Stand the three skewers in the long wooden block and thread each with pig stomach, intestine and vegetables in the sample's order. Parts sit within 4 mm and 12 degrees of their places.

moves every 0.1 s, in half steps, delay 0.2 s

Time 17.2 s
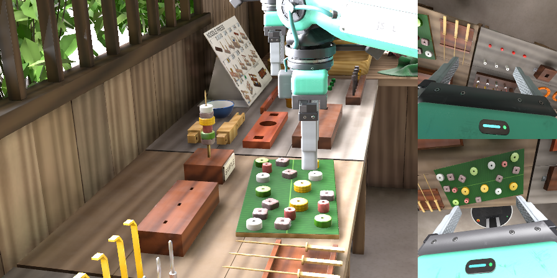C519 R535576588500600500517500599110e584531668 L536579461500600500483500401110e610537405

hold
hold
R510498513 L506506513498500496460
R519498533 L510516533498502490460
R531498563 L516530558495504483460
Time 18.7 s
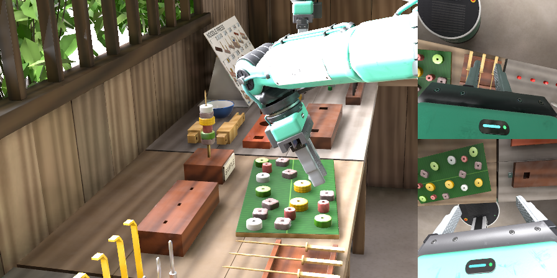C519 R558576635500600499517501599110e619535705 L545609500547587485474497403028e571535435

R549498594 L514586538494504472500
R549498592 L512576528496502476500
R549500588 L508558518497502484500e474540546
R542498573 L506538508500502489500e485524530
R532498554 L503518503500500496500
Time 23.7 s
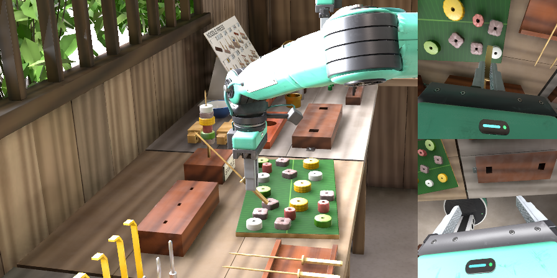C519 R575576668500600500517500599110e652542718 L512625548489599504471500404011e554540465

L415478585519500564500e485502556
L414484578519500559500e486518554
L423494559515500550500
L435506537512500538500
L457510516508500525500
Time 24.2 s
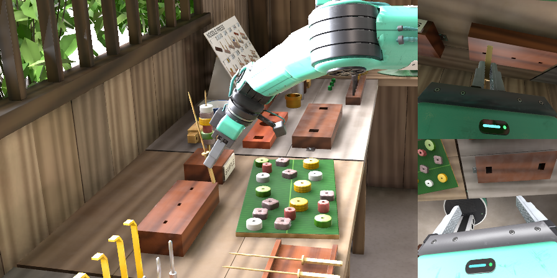C519 R575576669500600500517500599110e652542718 L490621570441579518471500404011e550541478

L476508504504500514500
L491506499
L497506497501500502500
hold
hold
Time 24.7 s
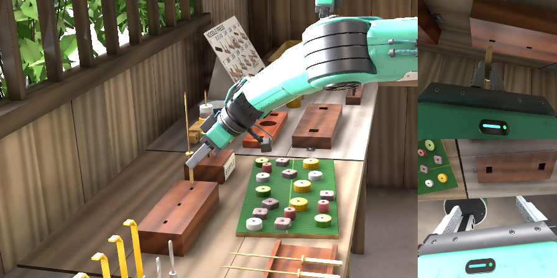C519 R575576668500600500517500599110e652542718 L484623572432571520471500404011e550546480

hold
L502504495
L503508492
L501510493
L503510497
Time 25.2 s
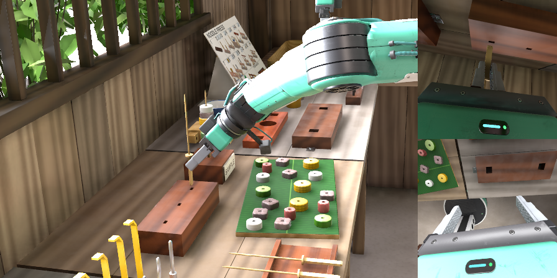C519 R575576669500600500517500599110e652542718 L484624572432571521471500404011e550547480

L502512499e498502512
Re497496499 L502512499e496504511
L501516497
L503522497
L503526497
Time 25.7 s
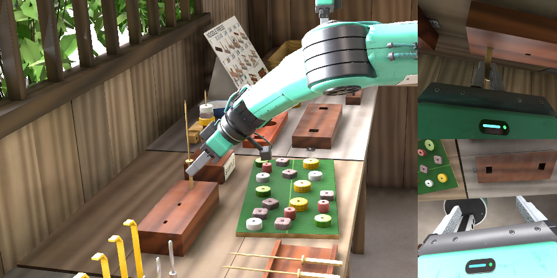C519 R575576669500600500517500599110e652541718 L484628571432571520471500404011e550548480

L501522497
L501518497
L502514499
L502508499
L501504497
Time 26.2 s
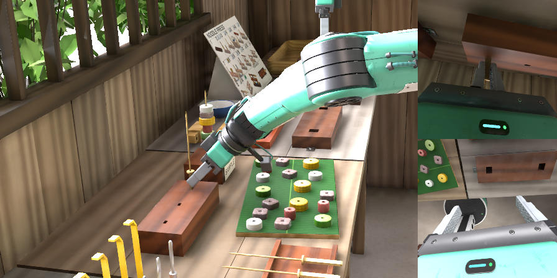C519 R575576668500600500517500599110e652541718 L484634571432571521471500404011e549553481

hold
hold
L501500497500500500517
hold
hold
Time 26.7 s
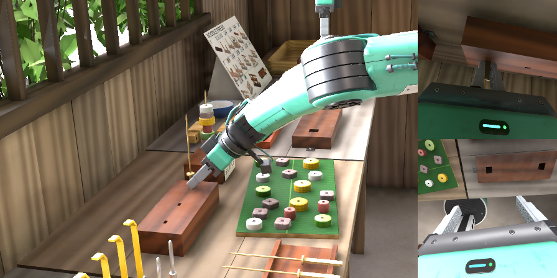C519 R575576669500600500517500599110e652541718 L484634571432571521471500404025e550553481

hold
L506496498
L515486496
L528472490e502480484
L550456479498500496500e503464471
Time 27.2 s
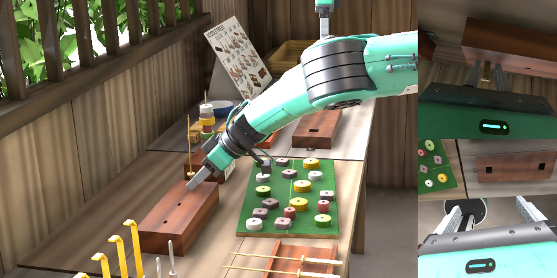C519 R575576669500600500517500599110e652541718 L485634571432571521471500404028e550553480

L568448466496498491500e509452459
L576464443492498477500e513448449
L575490422487500460500e518452440
L568506405483500446500e518458446
L569518398482500438500e519472448
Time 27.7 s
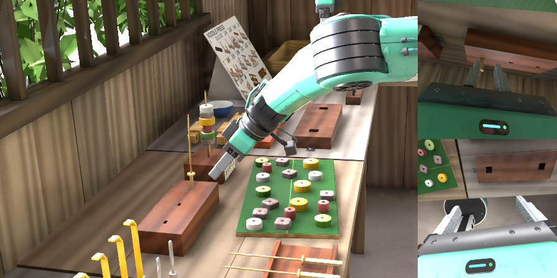C519 R575576669500600500517500599110e652541718 L501625560444581516471499404028e552541469

L569518396481500436500
L572516395481500436500
L572512395481500436500
L573510397481500436500
L573510397481500436500e509516476
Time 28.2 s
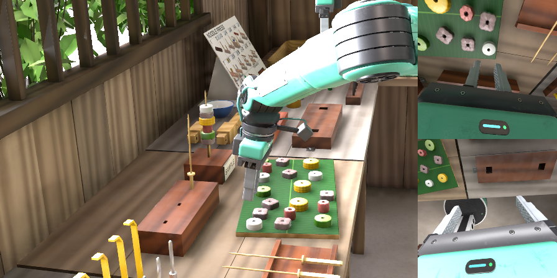C519 R575576668500600500517500599110e652541718 L519630534495600501471499404028e558538455

L571508397481500436500e507518482
L569508396480500434500e505522487
L566510400481500436500
L558516416483500444500
L543520438485500456500
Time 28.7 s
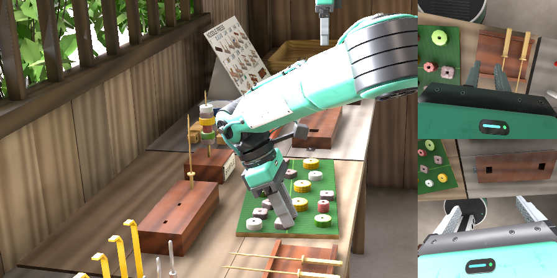C519 R575576668500600500517500599110e652541718 L536632507549586485471500404028e560543449

L526518460490500472500
L515512478496500485500
hold
hold
hold
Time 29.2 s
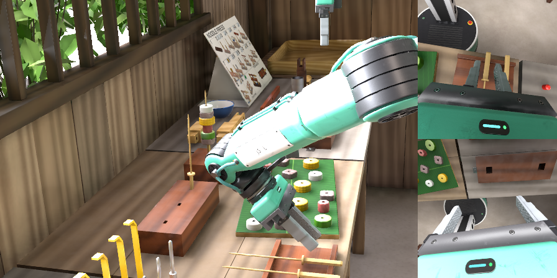C519 R575576668500600500517500599110e652541718 L543636498568571480471500404028e560549449

hold
L502500499
hold
L502502499
hold
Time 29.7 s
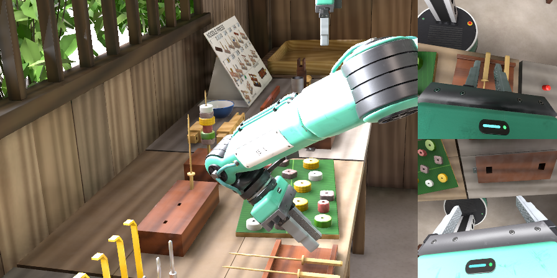C519 R575576668500600500517500599110e652541718 L543636498567571480471500404028e560549450

hold
hold
L502510499
L502522499
L503534497
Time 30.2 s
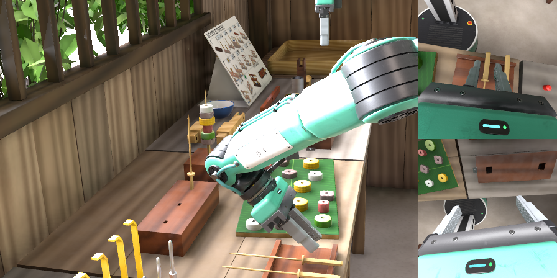C519 R575576668500600500517500599110e652541718 L543637498567571480471500404028e560550450

L503536497e492520517
L503528497
L502516499500498500500
hold
hold
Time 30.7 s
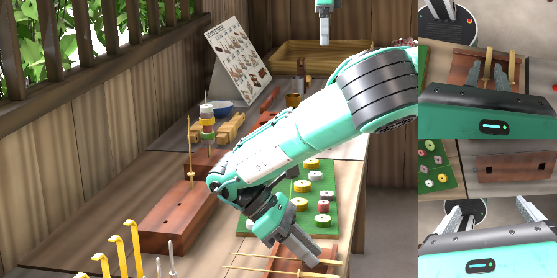C519 R575576668500600500517500599110e652541718 L543645498568571480471500404028e559554452

hold
hold
hold
L501496497
hold
